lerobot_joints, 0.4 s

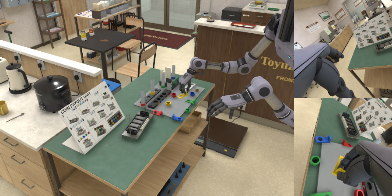R joints 18 13 80 32 -71 -33, 551 -319 125, -8 -1 -100, 87 49 -7, 4, tips 15 37 124, 21 56 126, 5 56 125, -12 43 56, -28 40 51. L joints 0 12 138 7 -80 11, 470 293 367, 34 -3 -94, -94 -3 -33, 96, tips 15 12 123, 26 -105 124, 5 -106 125, -16 -106 122, -40 -102 103. Torso joints 669. Base. Camera 794 1322 1116, 2 -84 -53, -100 -1 -3
{"right_j1.pos": 18.1, "right_j2.pos": 13.3, "right_j3.pos": 79.9, "right_j4.pos": 31.6, "right_j5.pos": -71.0, "right_j6.pos": -32.8, "right_grip.pos": 4, "right_thumb_x.pos": 14.8, "right_thumb_y.pos": 37.2, "right_thumb_z.pos": 124.0, "right_index_x.pos": 21.2, "right_index_y.pos": 56.0, "right_index_z.pos": 125.8, "right_middle_x.pos": 5.0, "right_middle_y.pos": 56.3, "right_middle_z.pos": 125.1, "right_ring_x.pos": -11.8, "right_ring_y.pos": 42.7, "right_ring_z.pos": 55.7, "right_little_x.pos": -27.7, "right_little_y.pos": 40.1, "right_little_z.pos": 50.9, "left_j1.pos": 0.0, "left_j2.pos": 11.7, "left_j3.pos": 137.6, "left_j4.pos": 7.2, "left_j5.pos": -80.5, "left_j6.pos": 11.0, "left_grip.pos": 100, "left_thumb_x.pos": 15.0, "left_thumb_y.pos": 12.0, "left_thumb_z.pos": 123.1, "left_index_x.pos": 25.9, "left_index_y.pos": -105.4, "left_index_z.pos": 124.4, "left_middle_x.pos": 5.0, "left_middle_y.pos": -106.2, "left_middle_z.pos": 125.3, "left_ring_x.pos": -16.1, "left_ring_y.pos": -106.3, "left_ring_z.pos": 121.7, "left_little_x.pos": -39.7, "left_little_y.pos": -102.0, "left_little_z.pos": 103.2, "t1.pos": 668.6, "forward.pos": 0.0, "left.pos": 0.0, "turn_left.pos": 0.0}

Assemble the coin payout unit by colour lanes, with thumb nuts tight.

{"right_j1.pos": 23.7, "right_j2.pos": 15.3, "right_j3.pos": 73.7, "right_j4.pos": 40.9, "right_j5.pos": -79.6, "right_j6.pos": -50.5, "right_grip.pos": 0, "right_thumb_x.pos": 18.8, "right_thumb_y.pos": 65.3, "right_thumb_z.pos": 110.7, "right_index_x.pos": 20.2, "right_index_y.pos": 38.7, "right_index_z.pos": 118.6, "right_middle_x.pos": 5.0, "right_middle_y.pos": 42.4, "right_middle_z.pos": 118.0, "right_ring_x.pos": -11.6, "right_ring_y.pos": 42.4, "right_ring_z.pos": 56.0, "right_little_x.pos": -27.4, "right_little_y.pos": 39.8, "right_little_z.pos": 51.1, "left_j1.pos": 0.0, "left_j2.pos": 11.7, "left_j3.pos": 137.7, "left_j4.pos": 7.2, "left_j5.pos": -80.5, "left_j6.pos": 11.0, "left_grip.pos": 100, "left_thumb_x.pos": 15.0, "left_thumb_y.pos": 11.9, "left_thumb_z.pos": 123.1, "left_index_x.pos": 25.9, "left_index_y.pos": -105.4, "left_index_z.pos": 124.4, "left_middle_x.pos": 5.0, "left_middle_y.pos": -106.2, "left_middle_z.pos": 125.3, "left_ring_x.pos": -16.1, "left_ring_y.pos": -106.3, "left_ring_z.pos": 121.7, "left_little_x.pos": -39.7, "left_little_y.pos": -102.0, "left_little_z.pos": 103.2, "t1.pos": 668.6, "forward.pos": -0.1, "left.pos": 0.0, "turn_left.pos": 0.0}
